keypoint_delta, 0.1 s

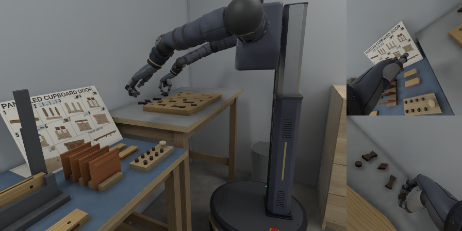R -65 244 1484, -5 100 1, -95 -5 30, 18, tips 15 31 124, 24 63 125, 6 64 125, -10 40 59, -21 40 53. L -121 160 864, 0 100 0, 95 0 -30, 0, tips 64 -96 80, 23 -81 105, 5 -84 111, -13 -78 106, -32 -69 91. Base. Camera 1133, -1 27 96, 100 5 0

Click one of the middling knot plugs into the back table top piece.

R490484460487500504514501495t501513496i499493498m500493497r500501499l500501499 L500500500t499500500i500500500m500500500r500500500l500499501 B500500500
